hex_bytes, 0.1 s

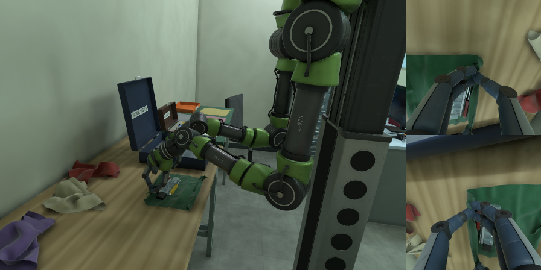R -124 476 1009, -23 97 4, 96 23 -17, 0, tips 0 -6 145, 12 3 147, -12 2 147. L -158 476 815, -24 97 4, -96 -24 17, 0, tips 0 7 145, 12 -3 147, -12 -1 146. Base. Camera 1356, 1 31 95, 100 -5 0

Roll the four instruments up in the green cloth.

8007A88257BA7FF800FF88008008008008008008008008007FC8588288467FD800FFF800800800800800800800800800800800800
